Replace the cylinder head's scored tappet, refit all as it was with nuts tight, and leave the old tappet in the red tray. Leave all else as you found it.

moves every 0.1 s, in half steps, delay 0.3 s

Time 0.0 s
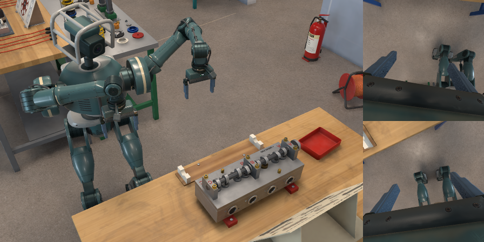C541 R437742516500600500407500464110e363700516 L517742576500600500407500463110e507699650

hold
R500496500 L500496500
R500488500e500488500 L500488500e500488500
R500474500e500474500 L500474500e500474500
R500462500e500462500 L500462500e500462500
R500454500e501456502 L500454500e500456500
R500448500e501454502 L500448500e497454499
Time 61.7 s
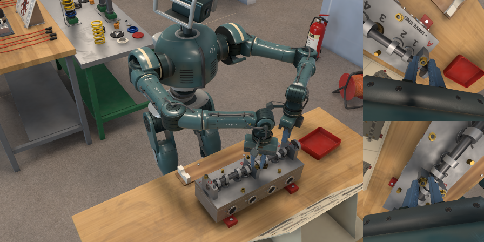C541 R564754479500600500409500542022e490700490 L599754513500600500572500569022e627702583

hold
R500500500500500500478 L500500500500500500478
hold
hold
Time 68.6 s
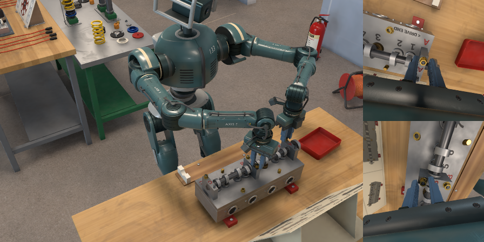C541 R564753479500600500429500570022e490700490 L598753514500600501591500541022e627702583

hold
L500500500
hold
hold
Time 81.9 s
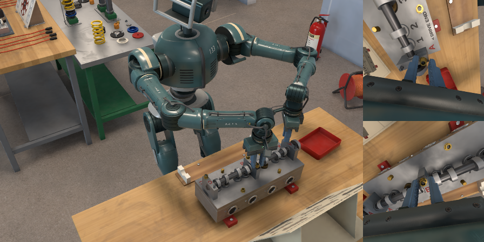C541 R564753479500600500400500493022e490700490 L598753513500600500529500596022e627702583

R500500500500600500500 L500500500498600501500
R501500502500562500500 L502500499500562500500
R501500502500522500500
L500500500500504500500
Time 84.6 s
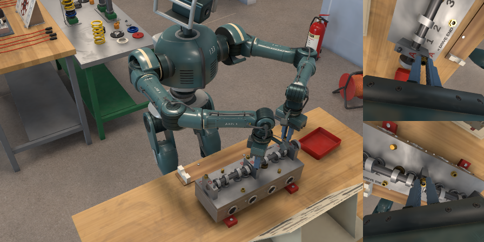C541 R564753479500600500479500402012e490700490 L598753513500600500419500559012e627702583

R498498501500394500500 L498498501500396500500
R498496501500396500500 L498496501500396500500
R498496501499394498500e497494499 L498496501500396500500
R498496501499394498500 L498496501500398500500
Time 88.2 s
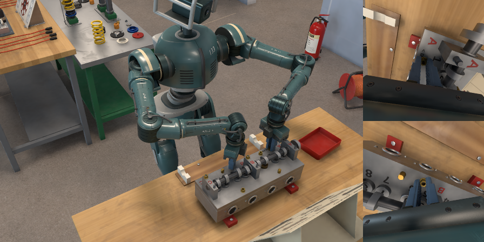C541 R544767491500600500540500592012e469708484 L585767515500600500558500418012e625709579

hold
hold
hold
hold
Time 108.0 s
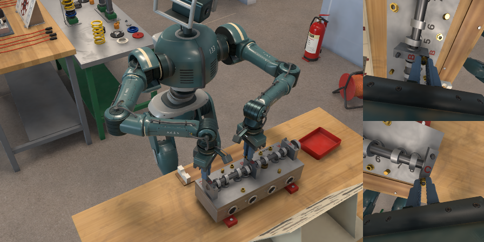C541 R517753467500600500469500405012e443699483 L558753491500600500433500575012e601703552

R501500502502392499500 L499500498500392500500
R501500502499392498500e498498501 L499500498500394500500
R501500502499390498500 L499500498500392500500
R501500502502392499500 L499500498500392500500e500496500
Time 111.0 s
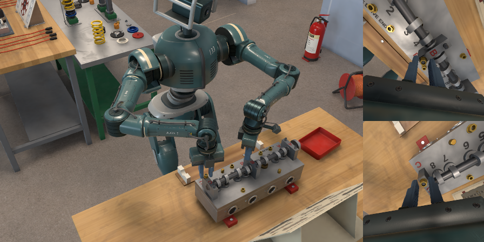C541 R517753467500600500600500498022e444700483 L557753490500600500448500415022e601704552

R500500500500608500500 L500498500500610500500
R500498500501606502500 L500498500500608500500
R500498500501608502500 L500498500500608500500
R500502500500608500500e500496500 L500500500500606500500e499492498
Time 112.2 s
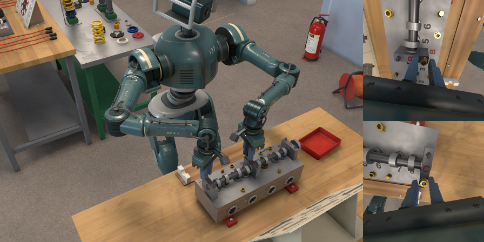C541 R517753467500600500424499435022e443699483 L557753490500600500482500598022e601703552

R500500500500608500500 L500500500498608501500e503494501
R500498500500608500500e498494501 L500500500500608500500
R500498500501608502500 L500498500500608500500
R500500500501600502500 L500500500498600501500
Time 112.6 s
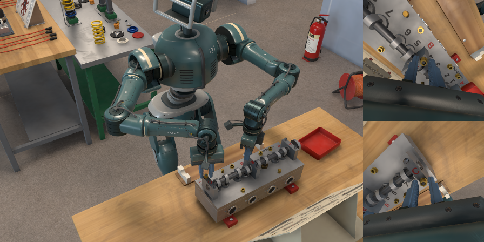C541 R517753467500600500400500510022e443700483 L557753490500600500558500581022e601702552

R500502500500562500500 L500500500498562501500
R500500500500524500500 L500500500500524500500
hold
R500500500500500500478 L500500500500500500478
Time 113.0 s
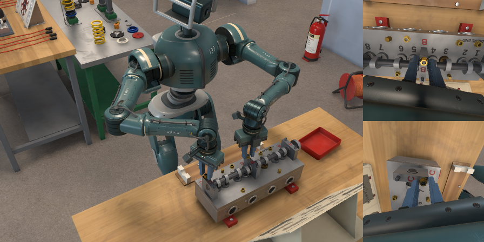C541 R517753467500600500434500575022e444699483 L557753490500600500598500520022e601702552

hold
hold
hold
hold
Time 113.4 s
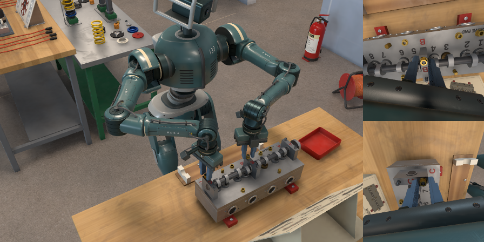C541 R517753467500600500437500578016e444699483 L557753490500600500599500515015e601702552

hold
R498500501500454500500 L500500500500454500500
R498500501500410500500e500498500 L500500500500410500500e499496498
R498500501500394500500 L500500500500394500500
R500500500500394500500 L500500500500394500500
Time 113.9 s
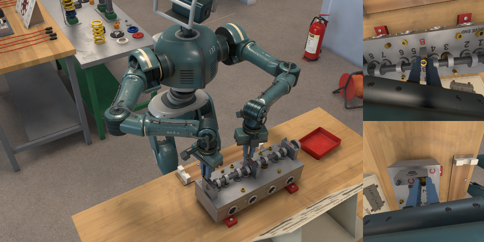C541 R517753467500600500434500575012e444699483 L557753490500600500598500519012e601702552

R500500500500392500500e498498501 L500500500502392499500
R500500500499392498500 L500500500502392499500
R500500500500390500500 L500500500500392500500e499496498
R500500500500392500500 L500500500500394500500
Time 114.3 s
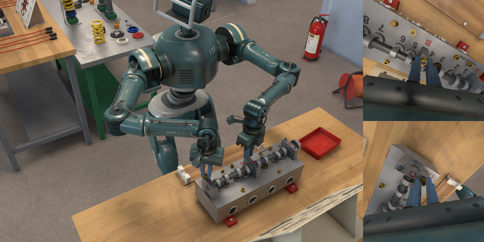C541 R517753467499600500400499506012e444699483 L557753490500600500556500583012e601702552

R500500500502392499500 L500500500500392500500
R500500500500394500500e498498501 L500500500502392499500
R500500500499394498500 L500500500502392499500
R500500500500392500500 L499500498500392500500
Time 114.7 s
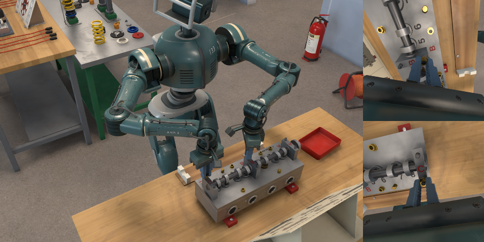C541 R517753467500600500427500432012e444700483 L557753490500600500478500598012e601703552

R501500502500392500500e500498500 L499500498500392500500e500498500
R501500502500392500500 L500500500500392500500
R501500502500392500500 L500500500500392500500
R501500502502390499500 L500500500500392500500
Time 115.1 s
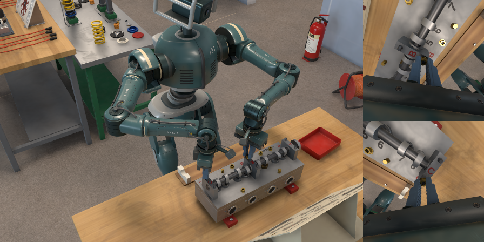C541 R517753467500600500498500400012e443699483 L557753490500600500415500552012e601703552

R501500502502392499500e498496501 L499500498500392500500e497502497
R501500502499392498500 L499500498500390500500
R501500502499390498500 L500500500500390500500
R501500502500390500500 L500500500500392500500e499496498
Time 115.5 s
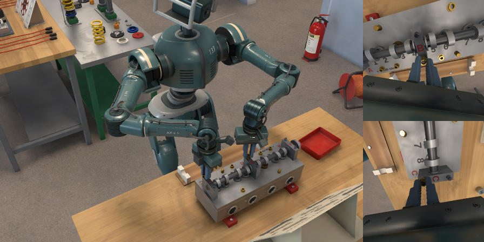C541 R517753467500600500570500429012e444699483 L557753490500600500403500475012e601704552

R501500502500392500500 L500500500500392500500
R499500503502394499500e498498501 L500500500500392500500
R499500503502392499500 L500500500502392499500
R499500503500392500500 L500500500502394499500
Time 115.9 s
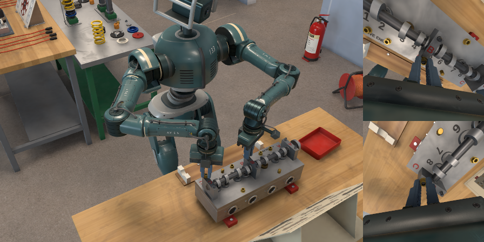C541 R517753467500600499600500502012e444700483 L557753490500600500452500412012e601704552

R499500503500392500500e500498500 L500500500500394500500e499506498
R499500503502400499510 L500500500500400500510
R499500503502438499500 L500500500500436500500
R500500500500478500500
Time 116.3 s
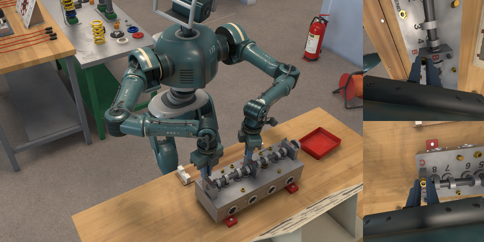C541 R517753467500600499568501574012e444700483 L557753490500600500529500404012e601705552

hold
hold
hold
R500500500500546500500 L500500500500544500500
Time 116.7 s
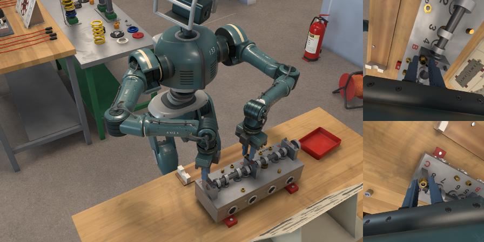C541 R517753467500600500535500594022e444700483 L557753490500600500563500423022e601706552

R500500500500590500500 L500500500500590500500
R500500500500606500500e498496501 L500500500500606500500e500490500
R500500500500608500500 L500500500500608500500
R500500500500608500500 L500500500500608500500
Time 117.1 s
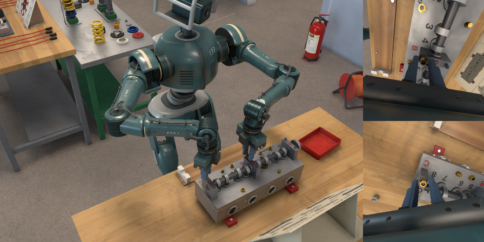C541 R517753467500600500563500578022e444700483 L557753490500600500535500406022e601706552

R500502500500608500500 L500502500500608500500
R500500500501606502500e500494500 L500500500500608500500e499492498
R500500500501608502500 L500500500500608500500
R500498500500608500500 L500498500498608501500
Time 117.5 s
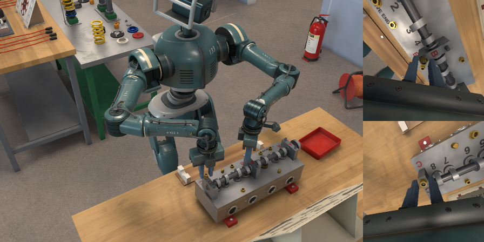C541 R517753467500600500600500508022e443700484 L557753490500600500457500410022e600705552

R500500500500606500500 L500500500499606503500
R500500500500608500500e500496500 L500500500500608500500e499492498
R500500500501608502500 L500500500500606500500
R500500500501608502500 L500498500500608500500
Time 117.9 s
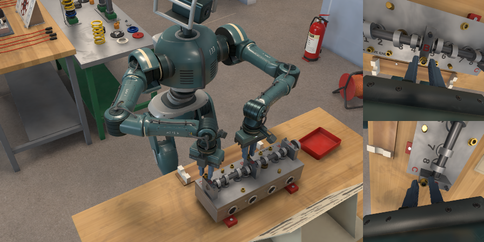C541 R517753467500600500575500434022e443700483 L557753490500600500405500469022e601704552

R500500500500608500500 L500500500500608500500
R500500500500606500500e498494501 L499500498500608500500
R500500500500608500500 L500500500500608500500
R500500500500608500500 L500500500500608500500e500492500
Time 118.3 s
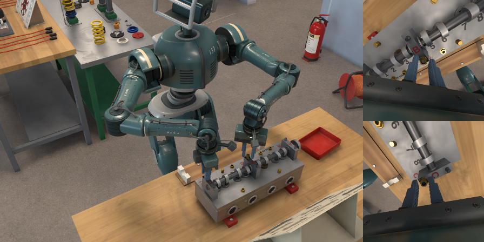C541 R517753467500600500504500400022e443700483 L557753490500600500412500547022e601703552

R500500500500606500500 L500500500500606500500
R500500500500608500500 L500500500500606500500
R500502500502608499500 L500502500500606500500
R500500500502608499500 L500500500498608501500e503494501
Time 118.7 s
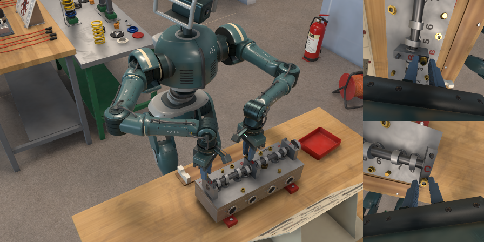C541 R517753467500600499431500428022e443699484 L557753490500600500473500596022e601702552

R500500500501608502500 L500500500498610501500
R500498500501606502500e500492500 L500500500500608500500e503498503
R500500500500608500500 L500500500500608500500
R499500498500608500500 L500500500500606500500
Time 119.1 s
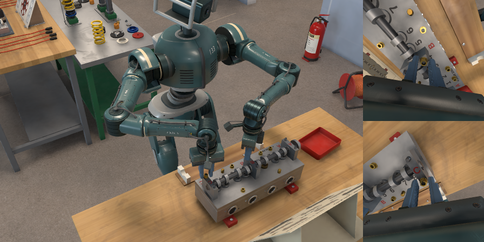C541 R517753467500600500400500500022e443699483 L557753490500600500550500587022e601702552

R498500501500602500500 L500500500500600500500
R500500500500562500500 L500500500500562500500
R500500500500522500500 L500500500500522500500
L500500500500504500500
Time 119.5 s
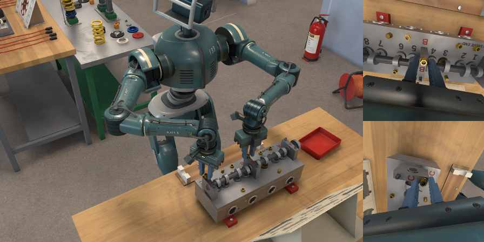C541 R517753467500600500430500571022e443699484 L557753490500600500597500526022e601702552

R500500500500500500478 L500500500500500500478
hold
hold
hold
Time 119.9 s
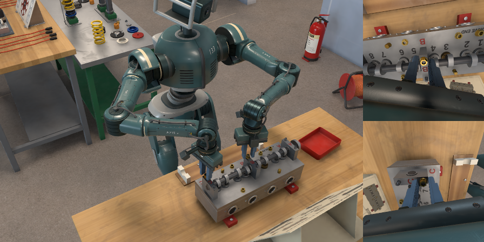C541 R517753467500600500437500578022e443699484 L557753490500600500599500516019e601702552

hold
hold
R501500502500456500500e500494500 L500500500500456500500e503494501
R501500502500412500500 L500500500500410500500
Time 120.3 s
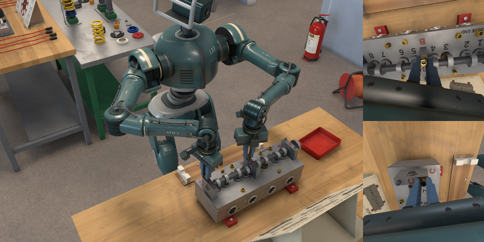C541 R517753467500600500437500578012e443699483 L557753490500600500599500516012e601702552

R501500502500394500500 L500500500500394500500
R499500503500394500500 L500500500500394500500
R499500503500394500500e500498500 L500500500500392500500e499496498
R501500502500396500500 L500500500500394500500
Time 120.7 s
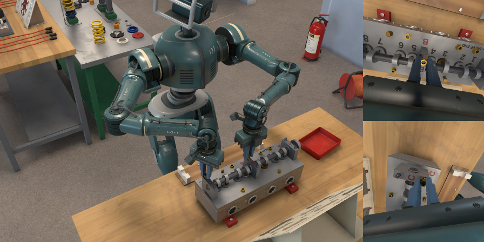C541 R517753467500600500407500537012e443699484 L558753490500600500578500563012e601702552

R501500502500394500500 L500500500500392500500
R501500502500394500500e498496501 L500500500500392500500
R499500503500394500500 L499500498500392500500
R499500503502396499500 L499500498502394499500
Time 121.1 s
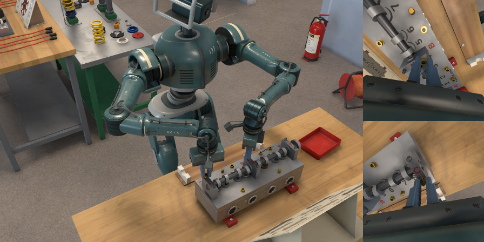C541 R517753467500600500408500460012e443699483 L558753490500600500509500600012e601702552

R501500502502396499500 L499500498500392500500e500496500
R501498502500394500500 L499498498500390500500
R501498502500394500500e498496501 L499498498500392500500
R501498502500394500500 L499498498500392500500
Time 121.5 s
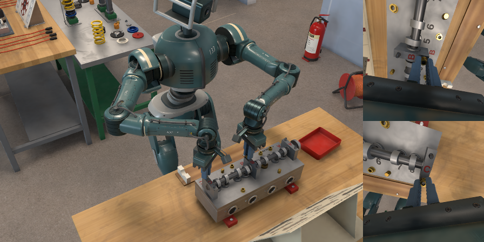C541 R517753467500600500463500407012e443699483 L558753490500600500434500575012e601703552

R501498502500394500500 L499498498500392500500
R501496502500394500500 L499498498500392500500
R501496502500394500500e498496501 L499496498500392500500e500496500
R501496502500394500500 L499496498499392498500
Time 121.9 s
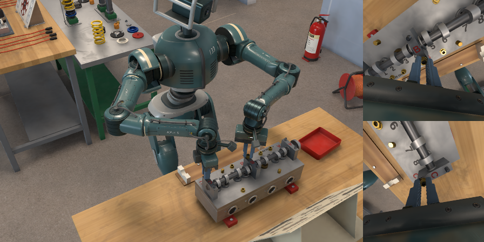C541 R517753467500600500541500409012e444699483 L557753491500600501400500505012e601703552

R501496502502396499500 L499496498499394498500
R501496502502394499500 L499496498499392498500
R501494502499394498500e498494501 L499496498500392500500
R501494502499394498500 L500494500500392500500
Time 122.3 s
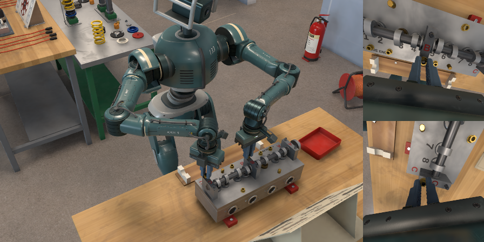C541 R517753467499600500593501464012e444700483 L557753490500600501427501431012e601704552

R501494502499394498500 L500494500499392498500e500496500
R501494502500394500500 L500494500499392498500
R501494502502394499500 L500494500499392498500
R501494502501402497500 L500496500500400500500
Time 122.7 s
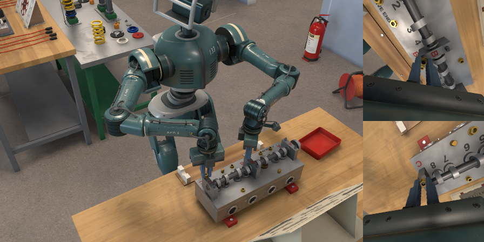C541 R517752467500600500591501541012e443699483 L557753490500600501499501400012e601704552

R500500500499438498500e498496501 L500502500500436500500e500500500
R500500500500478500500
hold
L500500500500500500500
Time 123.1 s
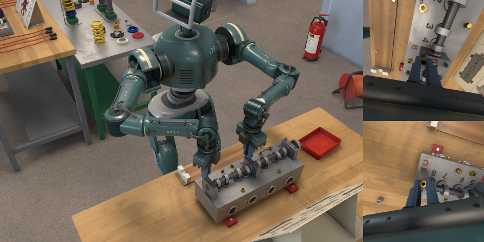C541 R517752467500600500547500588012e443699483 L557752490500600500561500421012e600705552

R500498500 L500498500
R500486500 L500486500
R501474502 L501474502
R502474506 L503474508500502500500
R505482513 L507482514500506500500
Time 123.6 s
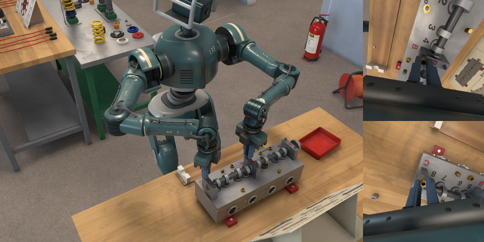C541 R517751467500600500546500589012e444699483 L557752490500600500562500422012e600704552

R514490527 L514488527500512500500
R522498541 L521498539500518500500
R524512547 L524512547500520500500
R520526544 L523526545503520501500
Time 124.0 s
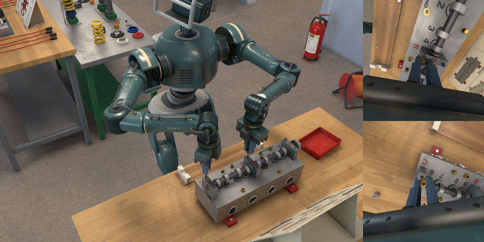C541 R518747469500600500546500589012e444697483 L558747492500600500560500420012e603702554

R513546529 L515544529503514501500
R507562512 L507562512e511524513
R503570501e500524500 L501572504
R500570500 L502570499
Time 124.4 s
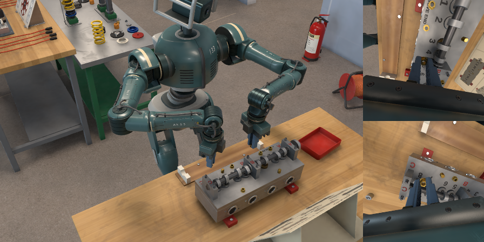C541 R522750479500600500546500589012e448700483 L563750502500600500548500412012e611706560

R500552500 L500552500
R500532500 L500532500
R500514500 L500514500
hold
